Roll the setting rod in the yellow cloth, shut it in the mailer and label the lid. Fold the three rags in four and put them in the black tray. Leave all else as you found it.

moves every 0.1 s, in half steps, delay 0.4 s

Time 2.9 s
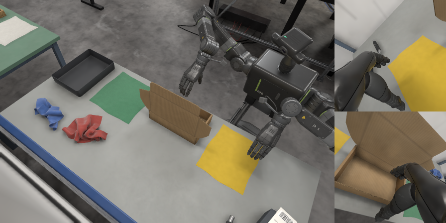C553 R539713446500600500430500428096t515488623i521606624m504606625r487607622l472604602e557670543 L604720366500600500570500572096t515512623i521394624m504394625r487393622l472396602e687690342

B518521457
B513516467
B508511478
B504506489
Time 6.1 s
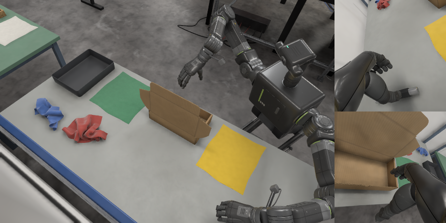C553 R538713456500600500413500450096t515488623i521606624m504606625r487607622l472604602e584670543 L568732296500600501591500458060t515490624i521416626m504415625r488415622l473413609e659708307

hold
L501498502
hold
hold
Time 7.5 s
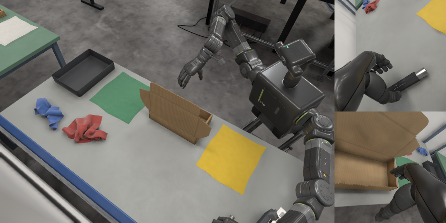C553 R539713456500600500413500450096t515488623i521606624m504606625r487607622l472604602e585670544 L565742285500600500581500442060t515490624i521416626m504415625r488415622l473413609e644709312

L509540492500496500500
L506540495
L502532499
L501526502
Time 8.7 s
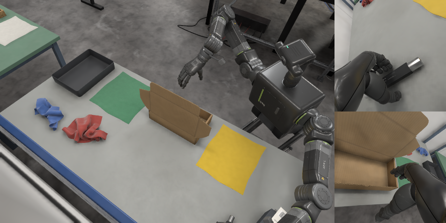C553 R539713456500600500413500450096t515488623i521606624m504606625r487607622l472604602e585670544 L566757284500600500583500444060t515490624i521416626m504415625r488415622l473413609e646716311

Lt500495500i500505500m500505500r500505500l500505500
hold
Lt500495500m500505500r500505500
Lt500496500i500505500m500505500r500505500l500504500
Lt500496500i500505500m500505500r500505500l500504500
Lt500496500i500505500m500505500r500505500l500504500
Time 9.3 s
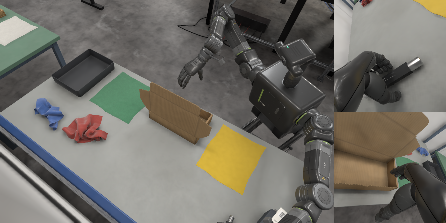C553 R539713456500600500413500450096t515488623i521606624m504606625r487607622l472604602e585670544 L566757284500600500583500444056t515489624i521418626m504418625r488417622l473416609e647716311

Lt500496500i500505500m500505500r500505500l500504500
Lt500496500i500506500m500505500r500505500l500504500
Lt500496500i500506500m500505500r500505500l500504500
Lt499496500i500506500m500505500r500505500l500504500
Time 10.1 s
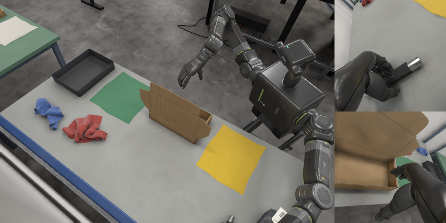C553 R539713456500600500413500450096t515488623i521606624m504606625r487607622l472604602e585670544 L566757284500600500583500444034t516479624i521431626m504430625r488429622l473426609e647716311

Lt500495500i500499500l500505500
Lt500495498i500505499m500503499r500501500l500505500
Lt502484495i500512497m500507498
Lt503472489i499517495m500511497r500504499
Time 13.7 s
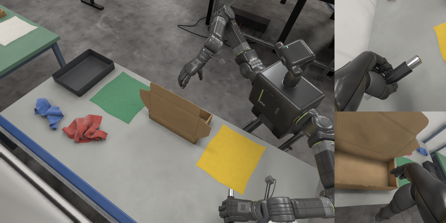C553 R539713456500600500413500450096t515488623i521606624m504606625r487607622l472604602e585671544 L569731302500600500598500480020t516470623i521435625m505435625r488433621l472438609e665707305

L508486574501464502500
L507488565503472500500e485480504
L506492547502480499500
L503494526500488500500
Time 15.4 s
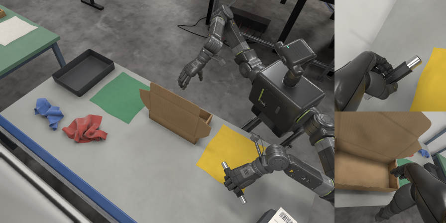C553 R539713454500600500415501447096t515488623i521606624m504606625r487607622l472604602e582670544 L577727329500600501595500532020t516470623i521435625m505435625r488433621l472438609e671701310

B464463571
B467467565
B472473554
B479480541
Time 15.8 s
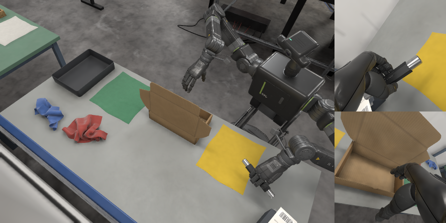C553 R544713450500600500427500432096t515488623i521606624m504606625r487607622l472604602e569670546 L604726335499600500587500549020t515470623i521435625m505435625r488433621l472438609e700701332

B487487526
hold
hold
hold
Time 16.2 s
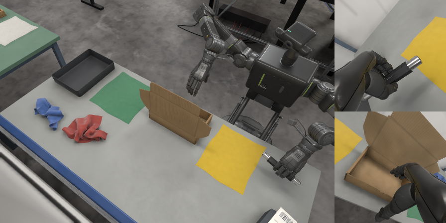C553 R549713447500600500441500419096t515488623i521606624m504606625r487607622l472604602e555670545 L630726345499600500576501564020t515470624i521435625m505435625r488433621l472438609e724701360

hold
L501492504499500498500
hold
hold
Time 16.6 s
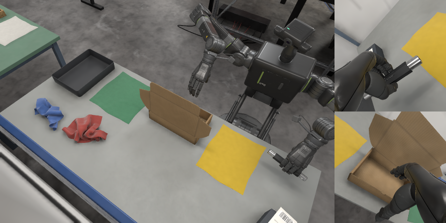C553 R550713446500600500444500417096t515488623i521606624m504606625r487607622l472604602e552670544 L635726348499600500573501568020t515470624i521435625m505435625r488433621l472438609e729701368

hold
hold
L503494503
L501494502
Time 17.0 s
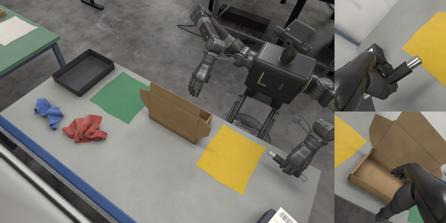C553 R550713446500600500444500417096t515488623i521606624m504606625r487607622l472604602e552670545 L635726348500600500573500568020t515470624i521435625m505435625r488433621l472438609e729701367

L491496511
L471498524500496500500
L448504544500494500500
L428508558500492500500
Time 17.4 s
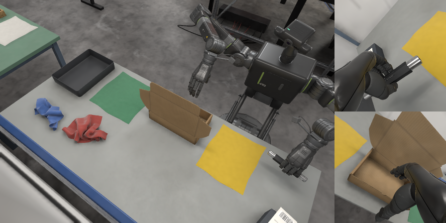C553 R550713445500600500444500417096t515488623i521606624m504606625r487607622l472604602e552670545 L635726348500600500573500568020t515470624i521435625m505435625r488433621l472438609e729701367

L419512565500492500500
L422512563500492500500e414488494
L430514559498492501500e416486500
L437514556498490501500
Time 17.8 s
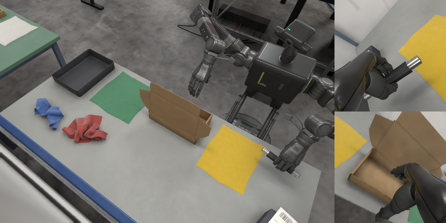C553 R550713445500600500444500417096t515488623i521606624m504606625r487607622l472604602e552670545 L628727353500600500571500570020t515470624i521435625m505435625r488433621l472438609e723701366

L442518552500490500500
L448520544500492500500
L457520539500492500500
L466520534498490501500
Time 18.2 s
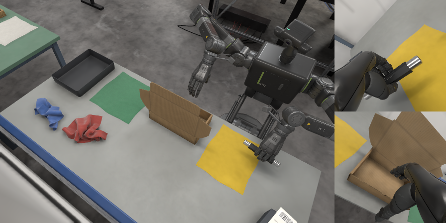C553 R550713446500600500444500417096t515488623i521606624m504606625r487607622l472604602e552670545 L611731366500600500567500574020t515470624i521435625m505435625r488433621l472438609e706699365

L472520529498492501500
L481524524500494500500
L485526520500494500500e474506506
L489528517e477508506
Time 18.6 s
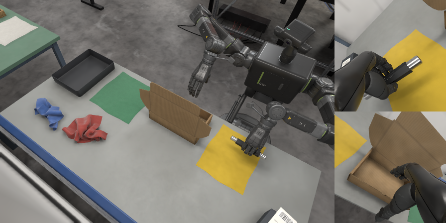C553 R550713446500600500444500417096t515488623i521606624m504606625r487607622l472604602e552670545 L600737375500600500562500579020t515470624i521435625m505435625r488433621l472438609e691700366

L489528515500496500500e483510504
L493532514500496500500
L498528510
L501520504500498500500
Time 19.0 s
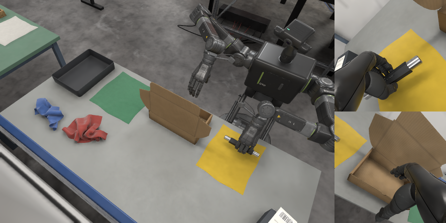C553 R550713446500600500444500417096t515488623i521606624m504606625r487607622l472604602e552670545 L596743379500600500558500582020t515470624i521435625m505435625r488433621l472438609e684702367

L503510503
hold
hold
hold
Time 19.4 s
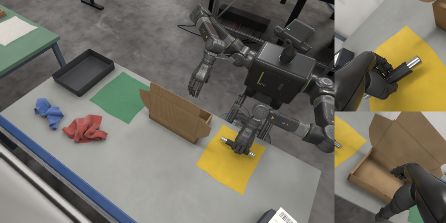C553 R550713446500600500444500417096t515488623i521606624m504606625r487607622l472604602e552670545 L594750381500600500556500583020t515470624i521435625m505435625r488433621l472438609e680705368

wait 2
L503496500
L504496499
Li499518493r501505498
L503494500
hold
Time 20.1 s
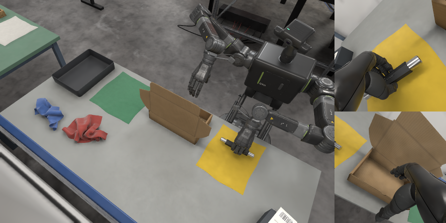C553 R550713446500600500444500417096t515488623i521606624m504606625r487607622l472604602e552670545 L594752382500600500556500583020t515470624i521435625m505435625r488433621l472438609e680706368

hold
L503498500
L503502500
L503508500
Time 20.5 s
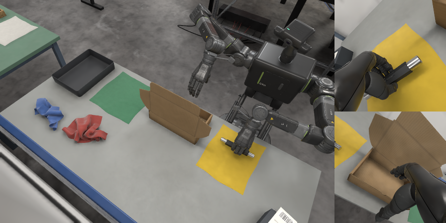C553 R550713446500600500444500417096t515488623i521606624m504606625r487607622l472604602e552670545 L594752382500600500556500583020t515470624i522436625m505435625r488433621l472438609e680706368

L501510502
L501512502
L501510502
L503508500
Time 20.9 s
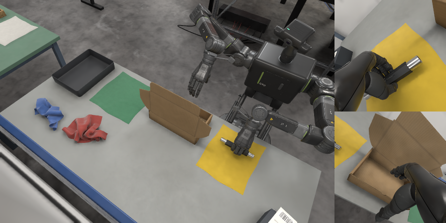C553 R550713446500600500444500417096t515488623i521606624m504606625r487607622l472604602e552670545 L594753381500600500556500583019t515470624i522436625m505435625r489433621l472438609e680706368

L503504500
hold
hold
Lt503470489i499517495m500510497r499502500l500502500
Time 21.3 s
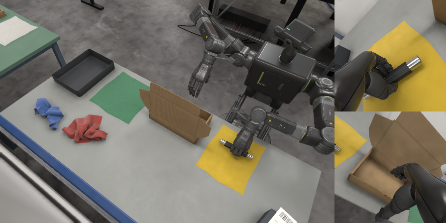C553 R550713446500600500444500417096t515488623i521606624m504606625r487607622l472604602e552670545 L594756381500600500556500583019t515470624i522436625m505436625r489433621l472438609e680708368

L503498503t503474491i499514496m500508498r499501500l500499500
Lt501489497i499504499m500500499r499497500l499494500
Lt500505500i499494500m500493500r500494500l500492500
L503498500t499510500i500492500m500492500r500494500l500488500
Lt499511500i500491500m499492500r500495501l501490500
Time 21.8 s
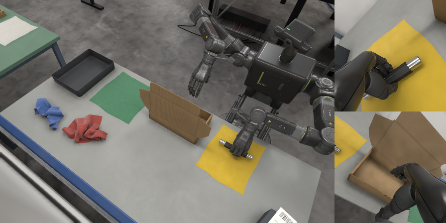C553 R550713446500600500444500417096t515488623i521606624m504606625r487607622l472604602e552670545 L594757381500600500556500583019t515470624i522436625m505436625r488433621l472438609e680709368

Li500492500
Lt500503500i500498500m500498500r500499500
Lt500500501
Lm500501500
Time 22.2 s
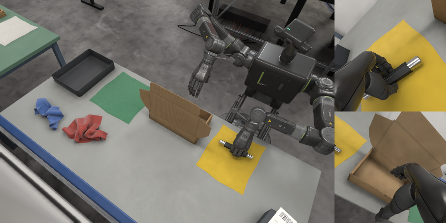C553 R550713446500600500444500417096t515488623i521606624m504606625r487607622l472604602e552670544 L594757382500600500556500583028t516474624i521432625m504430625r488428621l472431610e680709368

Li500501500
hold
hold
R507498496500498500500t500503501i500497501m500497500r500497500l500498501 L503490500t500499499
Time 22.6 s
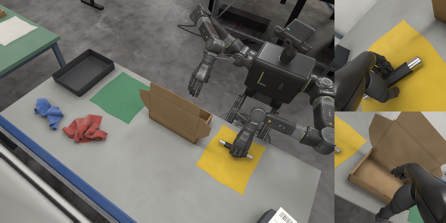C553 R550713446500600500444500417096t515488623i521606624m504606625r487607622l472604602e552670544 L594757382500600500556500583040t515481624i521426625m504426625r487426621l473424609e680709368

R514498491500496500500t500508501i500492501m500491500r500491500l500494503 L501480502
R524500482500492500500t500512501i500489501m500488500r500488500l500492504 L501468502
R531504474500490500500t500512500i500488500m500488500r500488500 L503462500
R537506469498488501500t500511500i500489500m500488500r500488500l501496502 L503464500e498476501
R540508467498488501500t500512500i500489500m500488500r500488500l501493503 L504468499
R547510463500484500500t500514500i500488500m500488500r500488500l501488503 L511476501500510500500
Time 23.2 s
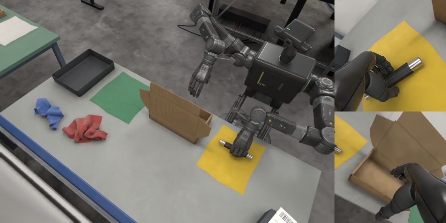C553 R551713445500600500446500416096t515491624i521602625m504603625r488603622l472602604e552669544 L594755382500600500556500583038t515480624i521426625m504427625r487426621l473424609e680708368

R555514457500480500500t500513500i500489500m500488500r500488500l500491502 L520480502500520500500
R566522448500478500500t500506500i500493500m500493500r500494500l500490500 L534486500500524500500
R572528442499478498500t500507499m500498499r500495500l500491500 L547486500501526502500
R575536440499478498500t500499500i500498500m500498500l500499500e497476416 L557488502501526502500
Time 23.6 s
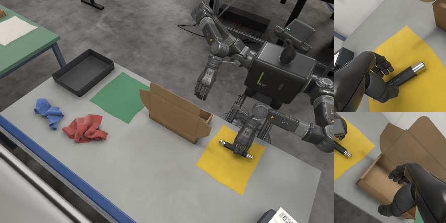C553 R557715439500600500452500412067t515506624i521587626m504587625r488587622l472595607e553664538 L594749382500600500556500583038t515479624i521426625m504427625r487426621l473424609e680704368

R573538441497478500500t500503500i500497500m500497500r500497500l500497500e481500412 L559490505500526500500
R566542448500476500500t500506499i500494499m500497500l500497500e468522412 L556492508500528500500
R554544455499476498500t501519496i500489498m500495499e466534422 L552494509500526500500
R540546464499480498500t500501500i500499500m500499500e466544435 L543498508500524500500
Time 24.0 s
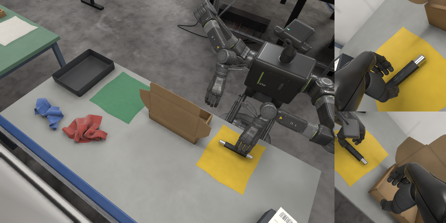C553 R570720428500600501466501406045t515517624i521577626m504577625r488577622l473581609e555655525 L600746382500600500568500573038t515479624i521426625m504427625r487426621l473424609e689704366

R532548470497484500500t500495501e472540442 L535502510500520500500
R526552475497486500500e473546447 L530512511500518500500
R522554476497486500500e476546450 L529516512500518500500
R517560480500488500500i500501500e473556452 L527524511502518499500
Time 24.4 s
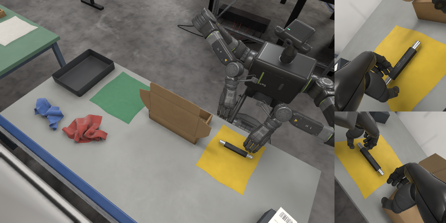C553 R583729417500600501483501402032t515525623i521571625m504574625r488574622l473577609e550658507 L611744383500600500581500559038t515479624i521426625m504427625r487426621l473424609e703705364

R513562484500488500500e477554460 L525526511502518499500
R507554489500488500500e482542473 L519526510500514500500
R503538495 L512518508500510500500
R502518499498496501500 L507508505500506500500
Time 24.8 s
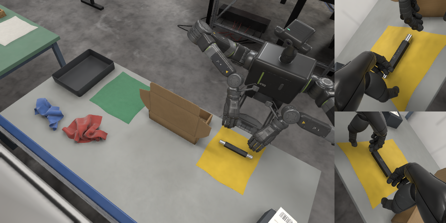C553 R589740411500600500494500400037t515521624i521573625m504573625r488574622l473576609e545667495 L618747385500600499588500547038t515479624i521426625m504427625r487426621l473424609e712707364

hold
R500498503
L500498503
hold
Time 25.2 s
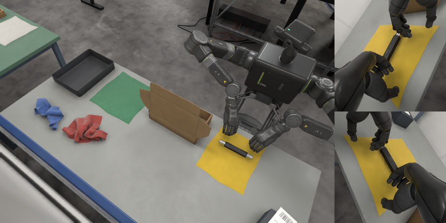C553 R591751408500600500501500400038t515520624i521573625m504573625r488574622l473576609e542675489 L622752387500600500593500537038t515479624i521426625m504427625r487426621l473424609e717710365

hold
R501496502 L500498503
hold
hold
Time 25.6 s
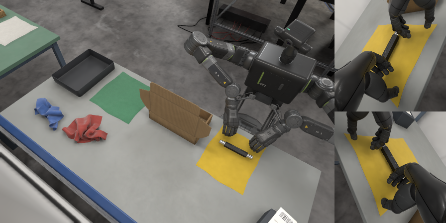C553 R591752408500600500502500400038t515520624i521573625m504573625r488574622l473576609e541676488 L622752387500600500593500536038t515479624i521426625m504427625r487426621l473424609e718710365

hold
R501500502 L500502500
R501504502 L500504500
R501508502 L500508500
R500512500 L498510501
R500514500 L500512500
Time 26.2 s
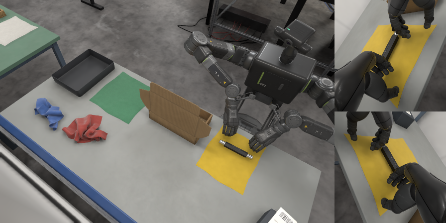C553 R591752408499600500502500400038t515520624i521573625m504573625r488574622l473576609e541676488 L622753387500600500593500536038t515479624i521426625m504427625r487426621l473424609e718710365

R500514500 L500512500
R500512500 L500512500
R500512500 L500512500
R500510500 L500510500
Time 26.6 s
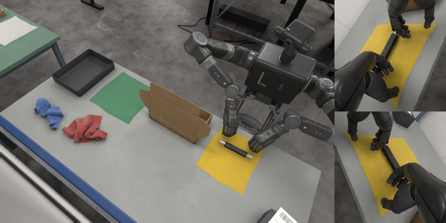C553 R591754408499600500502500400038t515520624i521573625m504573625r488574622l473576609e541677488 L622754387500600500593500536038t515479624i521426625m504427625r487426621l473424609e717712365

R501506502 L501506502
Lt500500501
R498504501
Lm500499501
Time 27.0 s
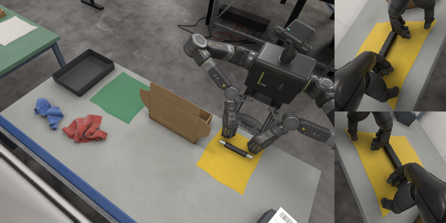C553 R591757408499600500502500400038t515520624i521573625m504573625r488574622l473576609e541678486 L621757387500600500593500536038t515479624i521427625m504427625r487426621l473424609e717713365

L503508500
hold
Lt501501500i500500501
Rt500502500i500498500m500498500r500497500l500498500 L501508502t500497500i500502500m500503500r500502500l500501500
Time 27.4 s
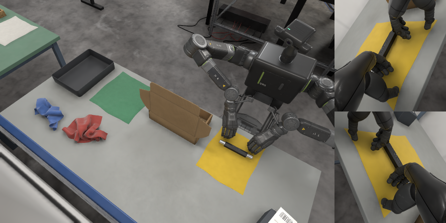C553 R591757407499600500502500400038t515520624i521573625m504573625r488574622l473576609e541678486 L621757387500600500593500536038t515479624i521427625m504427625r487426621l473424609e717713365

R500504500t500504500i500495500m500495500r500495500l500496500 L500508500t500495500i500505500m500505500r500505500l500504500
R500504497r500495500l500496500 L497508500500500500500i500506500m500505500
R500504494499500498500i500495500m500495500r500495500l500496500 L496508498t500494500m500505500r500505500l500504500
Rt500504500i500495500m500495500r500495500l500495500 L496508498t501495500i500505500m500505500r500505500l500504500
R500504497i500495500m500495500r500495500l500495500 L497506500t501495500i500506500m500505500l500504500
R500504494i500495500m500495500r500495500l500495500 L497506500500500503500t501494500m500505500r500505500l500505500
R500504494t500504500i500494500m500495500r500495500l500495500 L497506500t501494500i500506500m500505500r500505500l500505500
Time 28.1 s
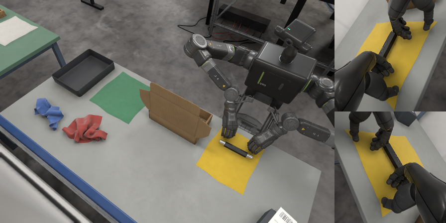C553 R591757407500600500502500400032t515522624i521570625m504569625r488569622l473572609e541678486 L621757386500600500593500536031t514477625i521431626m504431625r487430621l473427609e717713365

R500504497t500504500i500495500m500495500r500495500l500495500 L499506498t501494500i500506500m500505500l500505500
R500504497t500504500i500494500m500495500r500495500l500495500 L496506498t501494500i500507500m500505500r500505500l500506500
R500504497t500505500i500494500m500495500r500495500l500495500 L496506498t500494500i500507500m500506500r500505500l500506500
R499504496t500505500i500493499m500495500r500495500l500494500 L494506500498500501500t500494500i500507500m500506500r500505500l500506500
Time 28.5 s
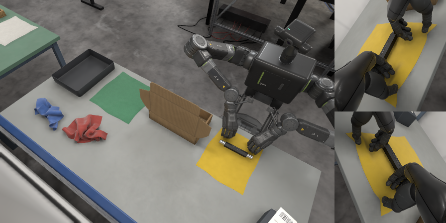C553 R591757406500600499502499400025t515524624i521564625m504563625r488563622l472567609e541679485 L620757386499600500593501536021t514473625i521436626m504437625r487436621l473432610e716714364

R500504497498500501500t500505500i500493499m500495500r500494500l500494500 L494506500t500493499i500508499m500506499r500505500l500506500e497498500
R500504497t500505500i500493499m500495500r500494500l500494500 Lt501493500i500508499m500506500r500505500l500506500
R500502497t500505500i500494500m500495500r500494500l500494500 L497506500t501494500i500507498m500505500r500505500l500506500
R500502497t500505500i500495500m500495500r500494500l500494500 Lt501495500m500505500r500505500l500506500
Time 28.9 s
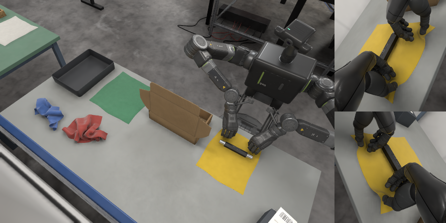C553 R591757404500600499502499400015t515528624i521559626m504557625r488557622l472560609e541679484 L619757385499600500593501536009t514467625i521443626m504444626r487442621l473439610e716714364

Rt500505500i500495499m500495500l501495500 Lt501492499r500505500l500505500
Rt500505500i500495499m500496500 Lt501493499m500502499r500504500
Rt500506500 Lt502483494i499506497m501505497r500503500
Rt501514496i499493498m500496498 Lt504471487i498512494m501509495
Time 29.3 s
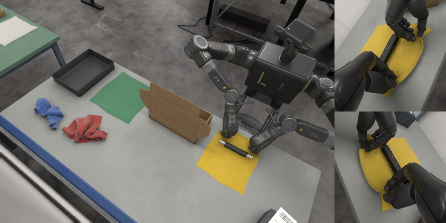C553 R591757404500600498502498400003t515534624i521552626m504552626r488550622l472553610e542678483 L618757385498600499593502536000t514462625i521453625m504450626r487448622l472447610e715713364

Rt503527489i498486494m501491495 Lt505464482i498517492m502511494
Rt505535483i497483491m501489494
hold
Rt505529485
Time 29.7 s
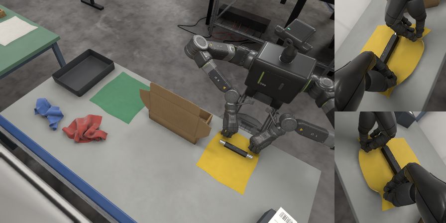C553 R591757403500600498502498400000t515535625i521548625m504549626r488547622l473549610e542678483 L618757385498600499593502536000t514461626i521454624m504450626r487453622l472451610e715713364

L503506503500500500500
R501500502 L501504502i498515492
R501496502 L501502502
R500492500 L501496502502500499500
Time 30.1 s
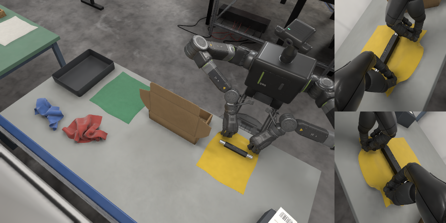C553 R590757403500600498502498400000t515543623i522547625m506546625r488547622l473549610e542679483 L617757385498600499593502536000t514461625i521455624m508450626r487453622l472451610e715713364

R499486498502500499500i496482491 L502490499
R499482498t504527486 L502486499500500497500
R502480499 L500484500
R502482499 L498482501
R499482498e503498500 L499482498502500499500
